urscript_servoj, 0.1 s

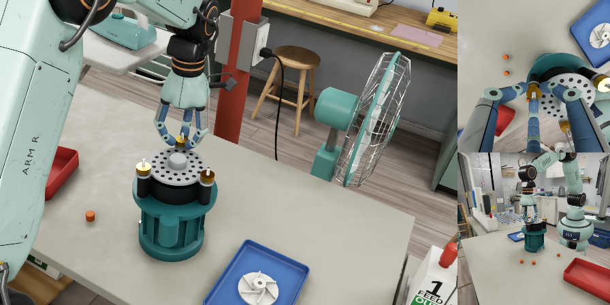R joints 20 20 90 3 60 166, 477 -171 214, 1 -1 -100, -99 13 -1, 23, tips 0 -20 147, 17 10 147, -17 10 147. Torso joints 248. Base. Camera -286 -227 733, 82 -4 -58, 4 -99 13
servoj([0.3435, 0.3554, 1.5744, 0.0566, 1.0555, 2.9006])
rq_move(213)
set_thumb([0.000, -0.020, 0.147])
set_index([0.017, 0.010, 0.147])
set_middle([-0.017, 0.010, 0.147])
set_torso([0.248])
set_base([0.000, 0.000, 0.0000])

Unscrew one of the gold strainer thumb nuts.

servoj([0.3446, 0.3557, 1.5743, 0.0589, 1.0548, 2.6542])
rq_move(241)
set_thumb([0.000, -0.017, 0.145])
set_index([0.012, 0.007, 0.144])
set_middle([-0.013, 0.008, 0.145])
